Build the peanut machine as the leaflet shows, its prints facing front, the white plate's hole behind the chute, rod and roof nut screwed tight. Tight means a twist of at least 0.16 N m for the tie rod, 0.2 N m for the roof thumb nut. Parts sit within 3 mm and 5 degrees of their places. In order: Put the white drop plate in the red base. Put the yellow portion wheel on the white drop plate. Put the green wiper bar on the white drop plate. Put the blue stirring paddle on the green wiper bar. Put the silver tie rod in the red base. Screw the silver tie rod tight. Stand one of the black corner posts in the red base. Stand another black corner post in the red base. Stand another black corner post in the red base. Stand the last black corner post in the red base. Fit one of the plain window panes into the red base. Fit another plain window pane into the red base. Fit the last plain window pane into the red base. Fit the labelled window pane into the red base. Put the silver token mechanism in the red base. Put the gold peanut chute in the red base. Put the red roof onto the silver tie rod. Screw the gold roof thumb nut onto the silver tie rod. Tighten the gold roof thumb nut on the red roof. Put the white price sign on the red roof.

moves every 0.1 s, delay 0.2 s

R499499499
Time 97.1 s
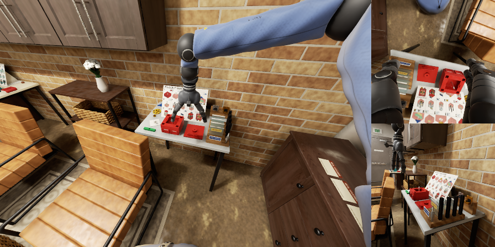C540 R504608388499600500401499510152t500408677i515590678m485590678e601495346 E506540

hold
R498498499
Re500504499
Re500506498
Re500507497
Re500507497
R499498499e500509496
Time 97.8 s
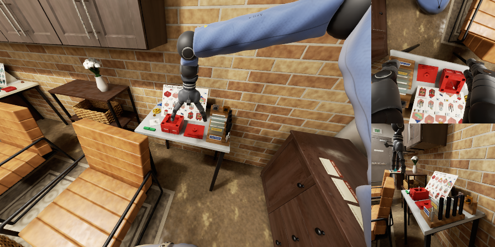C540 R504605388499600500401499510152t500408677i515590678m485590678e601493345 E506540

Re500509495
Re499510495
Re499511495
Re499511495
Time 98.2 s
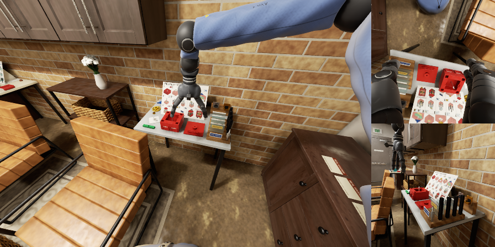C540 R504597388499600500401499510152t500408677i515590678m485590678e601489343 E506540

Re499511495
Re498511495
Re498512495
R499499499e498512495
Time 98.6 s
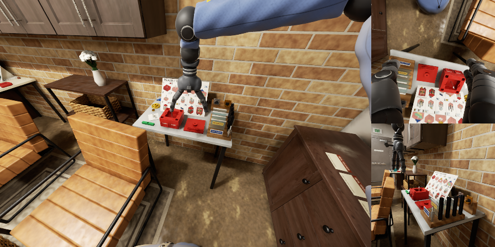C540 R504588388499600500401499510152t500408677i515590678m485590678e601484340 E506540

Re498511495
Re497510495
Re497509496
Re498509497
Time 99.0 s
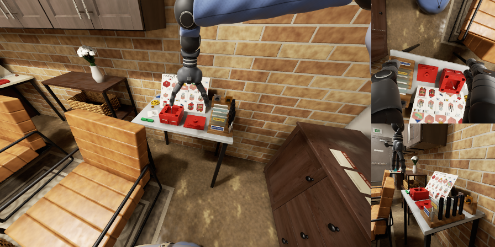C540 R504579388499600500401499510152t500408677i515590678m485590678e600479337 E506540

R498500499e498508498
Re498507499
hold
hold
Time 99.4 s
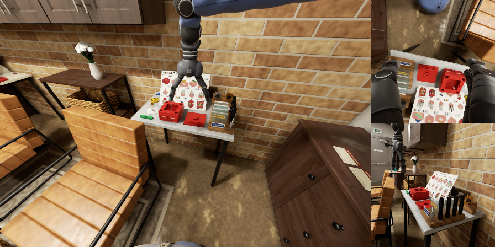C540 R504573388499600500401499510152t500408677i515590678m485590678e600476335 E506540

hold
hold
hold
hold
R499499499 B502499502
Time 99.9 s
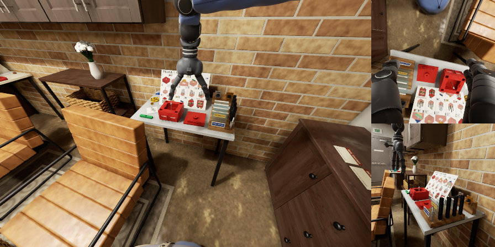C540 R504572388499600500401499510152t500408677i515590678m485590678e600476335 E506540

B507498506
B514496511
B520493515
B526491520
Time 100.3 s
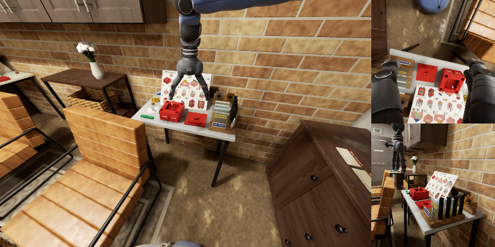C540 R504572389499600500401499510152t500408677i515590678m485590678e600476337 E506540

B531490525
B536489528
B541488532
B544487535
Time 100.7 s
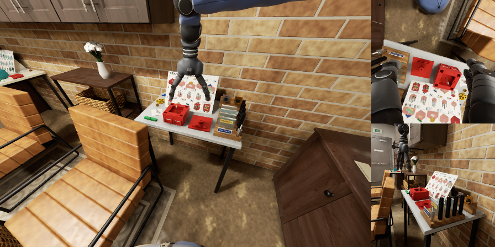C540 R504572389499600500401499510152t500408677i515590678m485590678e600476333 E506540

B547486537
B550485539
B551485540
B552485540
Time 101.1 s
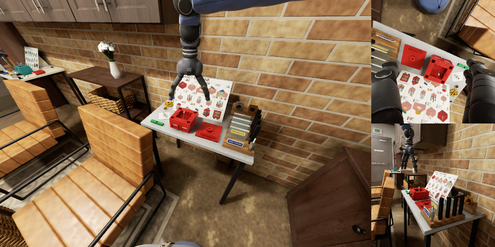C540 R504572389499600500401499510152t500408677i515590678m485590678e599476336 E506540

B552485540
B551485540
B549485539
B546486537
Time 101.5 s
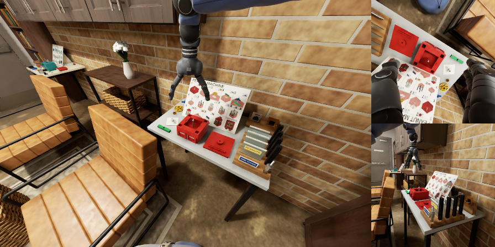C540 R504573388499600500401499510152t500408677i515590678m485590678e599476335 E506540

B543487534
B540488530
B535489527
B530491524
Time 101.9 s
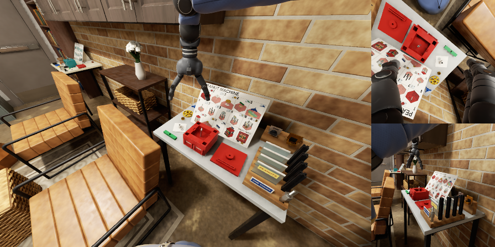C540 R504572388500600500401499510152t500408677i515590678m485590678e600475332 E506540

B524493519
B518494514
B512496510
B506498505
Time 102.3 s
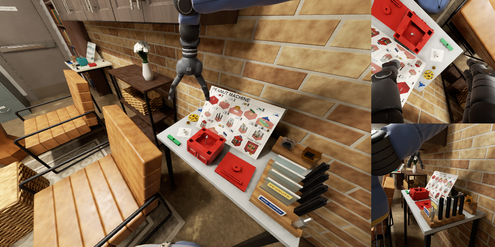C540 R504573388500600500401500510152t500408677i515590678m485590678e599475334 E506540

hold
hold
hold
hold
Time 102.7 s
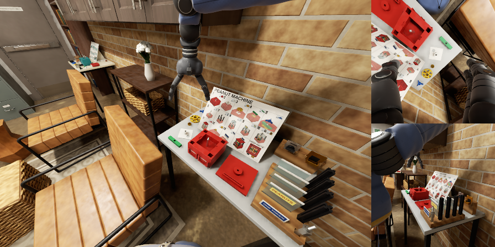C540 R504572388499600500401499510152t500408677i515590678m485590678e600475335 E506540

E496501
E476503
E447507
E421510
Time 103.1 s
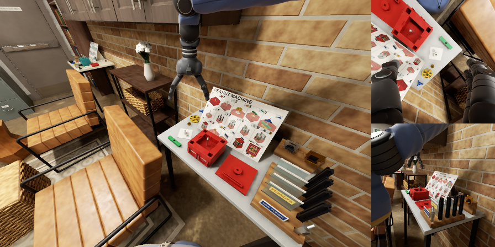C541 R496572388499600500400499505152t500408677i515590678m485590678e594475340 E503541

E413511
E427509
hold
hold
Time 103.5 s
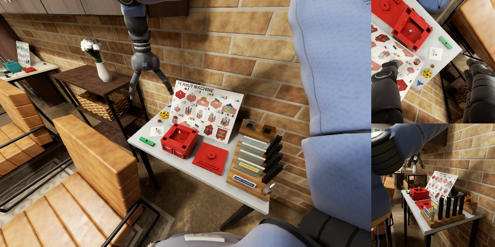C543 R447571379499600500403499474152t500408677i515590678m485590678e555475364 E485543

hold
hold
hold
hold
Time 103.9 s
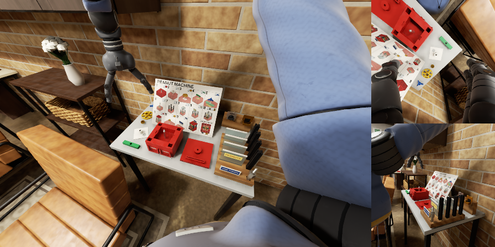C543 R437571375499600500406499467152t500408677i515590678m485590678e545474367 E481543

hold
R497510500t500506500i500494500m500494500e497499499
R495522502t500512500i500488500m500488500e493496497
R493533504500501500500t500511500i500489500m500489500e488496496
R492540506t500509499i500490499m500490499e487506503
R491544507500502500500t500507499i500490499m500490499e487521512
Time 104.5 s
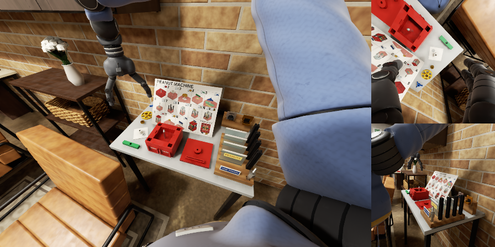C543 R434583377500600500405500468135t500420677i515578679m485578679e542472366 E481543

R492546508500504501500t500506500i500489500m500489500e488529517
R492547508501504501500t500506500i500488500m500488500
R492545506501504500500t500507500i500488500m500488500
R493544505501504500500t500508500i500488500m500488500
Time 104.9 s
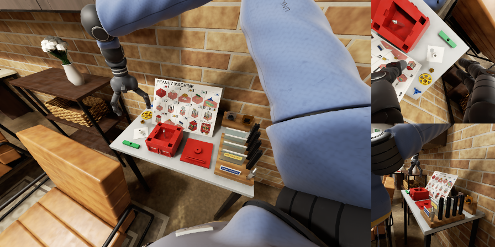C543 R431604381500600499404500473113t500428677i515564678m485564678e536483371 E481543

R494541506501504501500t500508500i500488500m500488500e490528513
R495535505501503501500t500508500i500488500m500488500e492524510
R496528504501502500500t500509500i500488500m500488500e495528512
R498522502500501500500t500510500i500488500m500488500
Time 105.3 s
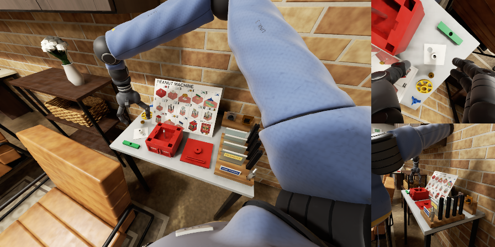C543 R428621384500600500402500478088t500438677i515549678m485549678e531494376 E481543

R499515501t500510500i500488500m500488500
R499507500t500510500i500488500m500488500
Rt500511500i500495500m500495500
Rt500512500i500495500m500495500
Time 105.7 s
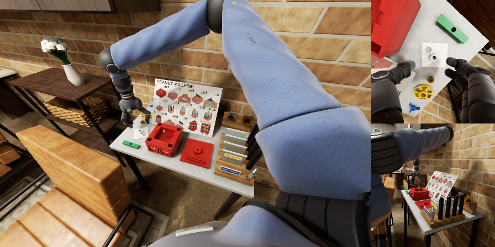C543 R428627385500600500402500479062t500451677i515535678m485535678e530501379 E481543

Rt500512500i500496500m500496500
Rt500512500
Rt500506499i500494499m500494499
Rt500503500i500499500m500499500
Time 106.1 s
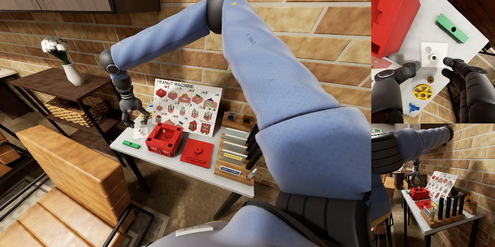C543 R428627385500600500402500479043t500465677i515531678m485531678e530501379 E481543

Rt500505499i500496499m500496499
Rt500502500i500502500m500502500
hold
R499499498
